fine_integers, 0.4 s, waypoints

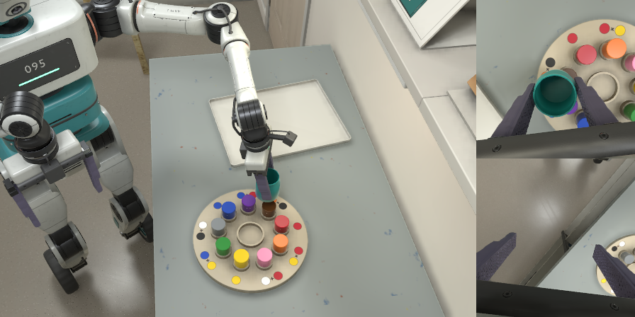R 466 -100 313, 0 0 -100, 0 100 0, 128. L 593 358 123, 15 14 -98, 66 -75 -1, 63. Camera 1108 -157 1123, -49 39 -78, 62 79 1
46625,-9999,31267,14,31414,-1,12800,59252,35794,12290,-28502,-10795,-2974,6271

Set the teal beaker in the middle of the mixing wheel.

46621,-9985,31318,35,31414,14,12800,63392,27577,11964,-28590,-10735,-3040,5790
